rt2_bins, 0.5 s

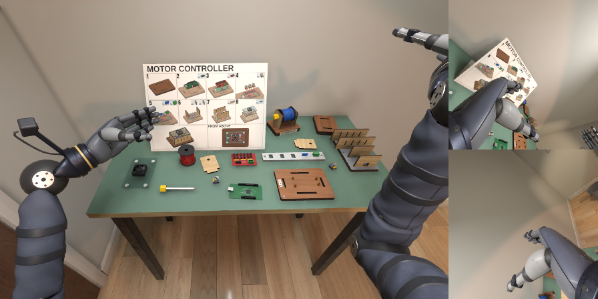R 561 -337 438, 99 15 2, 15 -98 -15, 96, tips 15 -12 123, 21 106 124, 4 106 125, -13 107 122, -28 104 102. L 522 194 261, 22 -97 13, -97 -21 11, 96, tips 15 12 123, 21 -106 124, 4 -106 125, -13 -107 122, -28 -104 102. Base. Head 3 44. Camera 135 4 561, 72 3 -70, 5 -100 0

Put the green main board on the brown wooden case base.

0 128 128 128 128 128 128 0 128 128 128 128 128 128 128 128 128 128 128 128 128 128 128 128 128 128 128 128 128 0 128 128 128 128 128 128 128 128 128 128 128 128 128 128 128 160 129 137 128 128
